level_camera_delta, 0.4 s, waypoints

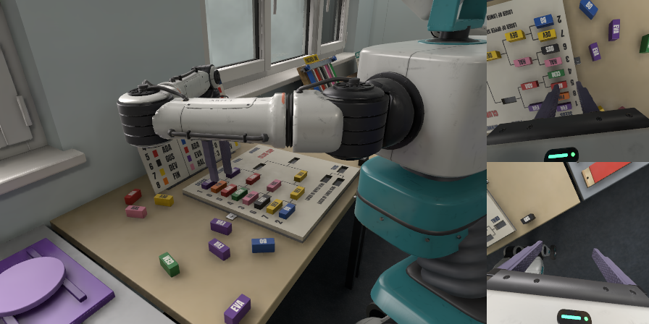R 585 313 991, 0 100 0, 95 0 30, 128. L -77 396 759, 9 99 -7, -64 0 -77, 43. Base. Camera 488, -2 43 90, 100 4 0

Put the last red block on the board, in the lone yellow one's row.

R500500500 L397501504498416495500 B500500500
